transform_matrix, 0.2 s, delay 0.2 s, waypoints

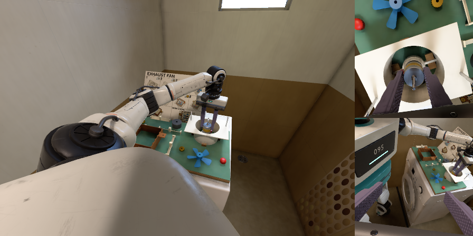R 335 -118 442, -26 77 -58, 92 38 8, 128. L 495 490 100, 0 0 -100, -59 81 0, 41. Base. Head 63 36. Camera 110 78 537, 37 72 -58, 89 -46 0
right matrix: -0.284 0.923 -0.260 0.335 0.517 0.376 0.769 -0.118 0.808 0.084 -0.583 0.442; gripper: 0.128
left matrix: -0.807 -0.590 0.001 0.495 -0.590 0.807 0.004 0.490 -0.003 0.002 -1.000 0.100; gripper: 0.041
base: 0.000 0.000 0.000
head: 1.095 0.624

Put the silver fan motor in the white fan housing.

left matrix: -0.807 -0.590 0.005 0.494 -0.590 0.807 -0.008 0.491 0.001 -0.009 -1.000 0.095; gripper: 0.001
base: 0.000 0.000 0.001
